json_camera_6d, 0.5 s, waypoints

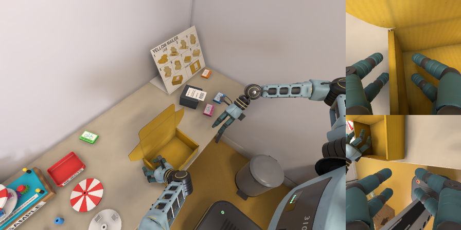R 222 59 811, -57 74 36, 48 -5 88, 34, tips 18 -25 131, 19 25 131, -19 25 131, -19 -25 131. L -93 243 779, -58 -1 81, 74 -43 52, 43, tips 19 20 130, 19 -39 131, -19 -31 131, -19 21 130. Base. Camera 1595, 3 -60 -80
{"right": {"position": [0.222, 0.059, 0.811], "rotation": [-0.666, -0.674, 0.320, 0.475, -0.053, 0.878], "gripper": 0.034, "thumb": [0.018, -0.025, 0.131], "index": [0.019, 0.025, 0.131], "middle": [-0.019, 0.025, 0.131], "ring": [-0.019, -0.025, 0.131]}, "left": {"position": [-0.093, 0.243, 0.779], "rotation": [-0.341, -0.905, -0.254, 0.738, -0.425, 0.525], "gripper": 0.043, "thumb": [0.019, 0.020, 0.130], "index": [0.019, -0.039, 0.131], "middle": [-0.019, -0.031, 0.131], "ring": [-0.019, 0.021, 0.130]}, "base": [0.000, 0.000, 0.000]}

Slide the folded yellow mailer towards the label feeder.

{"right": {"position": [0.222, 0.060, 0.811], "rotation": [-0.666, -0.673, 0.320, 0.475, -0.053, 0.878], "gripper": 0.034, "thumb": [0.018, -0.025, 0.131], "index": [0.019, 0.026, 0.130], "middle": [-0.019, 0.026, 0.131], "ring": [-0.019, -0.026, 0.131]}, "left": {"position": [-0.076, 0.244, 0.745], "rotation": [-0.471, -0.855, -0.216, 0.699, -0.511, 0.500], "gripper": 0.039, "thumb": [0.018, 0.027, 0.131], "index": [0.019, -0.027, 0.131], "middle": [-0.019, -0.027, 0.131], "ring": [-0.019, 0.027, 0.131]}, "base": [0.000, 0.000, 0.000]}
